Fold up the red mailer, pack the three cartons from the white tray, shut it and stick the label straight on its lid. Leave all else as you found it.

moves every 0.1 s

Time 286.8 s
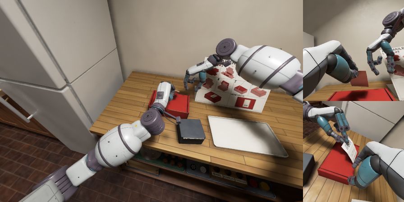C544 R561613389498599484405503533017t521532653i523584655m509555593e642567296 L529607379548548574514578440000t524452653i529438655m509444579e411643273 E498544

L499505501
hold
hold
hold
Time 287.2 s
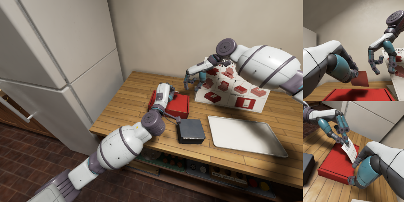C544 R561613389498599484405503533017t521532653i523584655m509555593e642567296 L529608379548547574517577439000t524452653i530438655m509444579e412644271 E498544

hold
hold
L501499499
hold
hold
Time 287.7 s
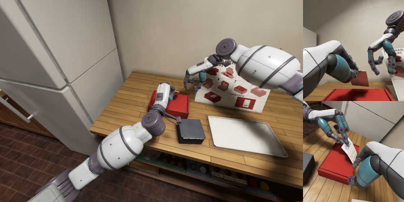C544 R561613389498599484405503533017t521532653i523584655m509555593e642567296 L529608379548547574517577439000t524452653i530438655m509444579e412644271 E498544

Lt505483493i499516493
hold
hold
L500502499499497498500
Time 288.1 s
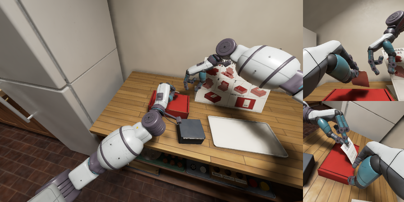C544 R561613389498599484405503533017t521532653i523584655m509555593e642567296 L529608379548547574517577439000t525452652i532439655m509444579e412644271 E498544

L500505498498493496500
L501507496497491495500
L501507497498491496500
L501505498499494498500
